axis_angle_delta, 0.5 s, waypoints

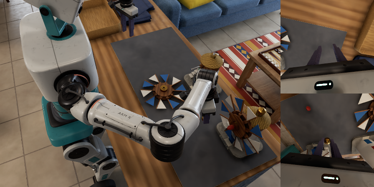R 523 -337 945, 19 -8 -98, 38 92 0, 27. L 410 300 979, 0 0 -100, -34 94 0, 50. Base. Camera 78 -693 1770, 23 56 -79, 92 -38 -1

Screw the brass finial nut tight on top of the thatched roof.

right position: 8.3 12.3 13.2; rotation: -0.02 0.01 1.00 12.8; gripper: 2.4
left position: 0.0 0.0 0.0; rotation: -0.99 -0.15 0.03 0.1
base: 0.0 0.0 0.0
